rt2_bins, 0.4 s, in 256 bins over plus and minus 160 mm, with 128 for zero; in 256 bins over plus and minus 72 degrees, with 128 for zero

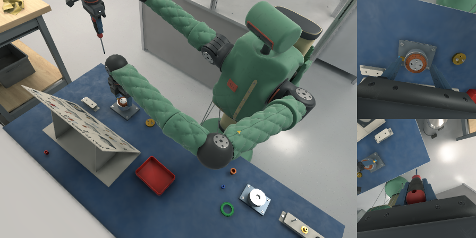R 551 -595 277, 0 0 -100, -4 -100 0, 32. L 630 -328 78, 0 0 -100, -13 99 0, 74. Base. Camera 936 283 900, -43 -36 -82, -73 68 8

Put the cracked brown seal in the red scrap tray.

0 128 128 128 128 128 128 255 128 127 126 128 128 128 176 128 128 128
